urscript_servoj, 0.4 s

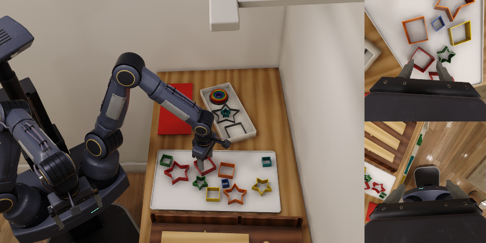R joints 92 -49 94 77 29 98 8, 377 7 311, 0 0 -100, 0 -100 0, 110. L joints 27 9 -24 107 -12 49 -16, 282 505 71, 0 0 -100, 45 -89 -1, 59. Torso joints 502. Base. Camera 1091 2 1358, -60 31 -74, 53 84 -8
servoj([1.6104, -0.8577, 1.6471, 1.3457, 0.5098, 1.7175, 0.1396]) # right
rq_move(0) # right
servoj([0.4627, 0.1651, -0.4234, 1.8678, -0.2123, 0.8598, -0.2828]) # left
rq_move(119) # left
set_torso([0.502])
set_base([0.000, 0.000, 0.0000])

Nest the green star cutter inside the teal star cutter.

servoj([0.3730, 0.2094, -0.3537, 1.9169, -0.2671, 0.8130, -0.2879]) # left
set_base([0.000, 0.000, -0.0003])
